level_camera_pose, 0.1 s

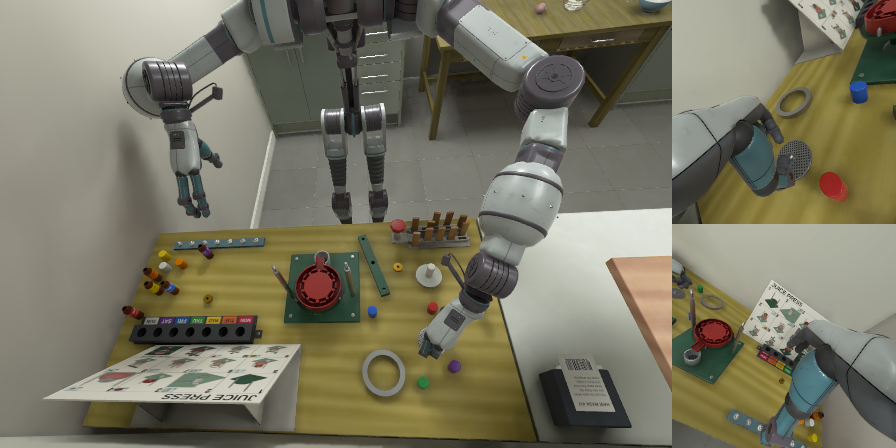R -395 553 515, 0 100 -1, -2 -1 -100, 119, tips 21 -23 146, 30 139 148, 6 140 149. L 155 867 192, -5 100 -6, 66 8 75, 12, tips 24 -35 133, 26 -81 135, 9 -54 93. Base. Camera 899, -10 82 56, 99 13 0
R401638379500600499498499400119t500500500i500500500m500500500 L539717298495600494566508575012t500500500i500500500m500500500 B500500500

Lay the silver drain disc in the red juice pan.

Rm500499499 L539722298495600493566508575012
